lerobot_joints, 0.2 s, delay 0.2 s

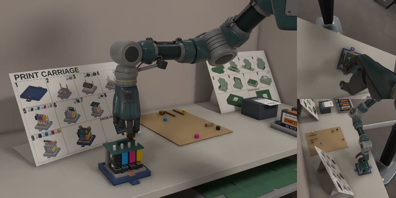R joints 44 25 -65 92 49 -92 -70, 483 -74 127, 35 -49 -80, -47 64 -60, 28, tips 15 24 124, 24 68 125, 6 68 124, -10 40 66, -21 39 60. Torso joints 912. Base. Camera 53 692 445, 42 -87 -26, -90 -44 1
{"j1.pos": 43.8, "j2.pos": 25.4, "j3.pos": -65.2, "j4.pos": 91.7, "j5.pos": 49.4, "j6.pos": -91.8, "j7.pos": -69.7, "grip.pos": 30, "thumb_x.pos": 14.9, "thumb_y.pos": 24.0, "thumb_z.pos": 124.3, "index_x.pos": 23.6, "index_y.pos": 67.5, "index_z.pos": 124.6, "middle_x.pos": 6.4, "middle_y.pos": 67.5, "middle_z.pos": 124.2, "ring_x.pos": -10.0, "ring_y.pos": 40.3, "ring_z.pos": 65.7, "little_x.pos": -21.2, "little_y.pos": 38.9, "little_z.pos": 59.8, "t1.pos": 911.6, "forward.pos": 0.0, "left.pos": 0.0, "turn_left.pos": 0.0}

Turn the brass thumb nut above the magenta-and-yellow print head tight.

{"j1.pos": 38.4, "j2.pos": 21.8, "j3.pos": -54.4, "j4.pos": 88.0, "j5.pos": 42.5, "j6.pos": -95.9, "j7.pos": -25.4, "grip.pos": 36, "thumb_x.pos": 15.0, "thumb_y.pos": 24.1, "thumb_z.pos": 124.3, "index_x.pos": 24.6, "index_y.pos": 73.7, "index_z.pos": 125.6, "middle_x.pos": 6.2, "middle_y.pos": 73.8, "middle_z.pos": 126.5, "ring_x.pos": -10.1, "ring_y.pos": 40.5, "ring_z.pos": 65.7, "little_x.pos": -20.9, "little_y.pos": 38.8, "little_z.pos": 59.7, "t1.pos": 911.3, "forward.pos": -0.1, "left.pos": -0.1, "turn_left.pos": 0.0}
